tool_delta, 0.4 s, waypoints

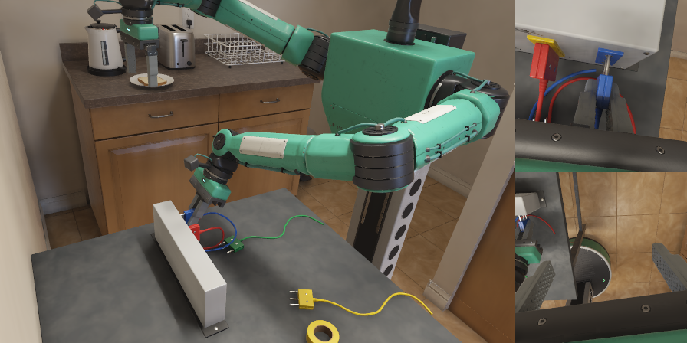R -262 283 931, 0 100 0, -62 0 78, 110. L -117 582 757, -43 87 -26, -51 0 86, 11. Camera 638, 4 50 87, 100 -8 0

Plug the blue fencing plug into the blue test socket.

R500500500500500500500 L510500505500499500489
